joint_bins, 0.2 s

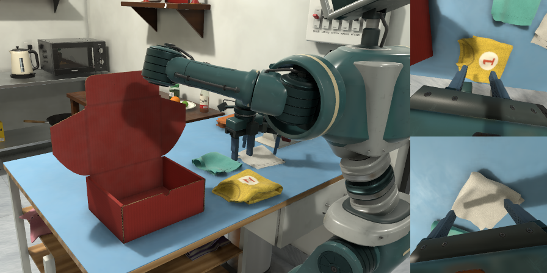R joints 73 40 -90 95 -106 75 -69, 487 -167 46, 8 6 -100, -81 -58 -10, 110. L joints 101 34 -110 128 86 -72 92, 326 91 135, 4 -3 -100, -4 -100 3, 50. Torso joints 409. Base. Camera -428 869 570, 72 -60 -33, -63 -78 3

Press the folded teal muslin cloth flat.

128 128 128 128 128 128 128 255 128 128 128 128 128 128 128 116 128 128 128 128
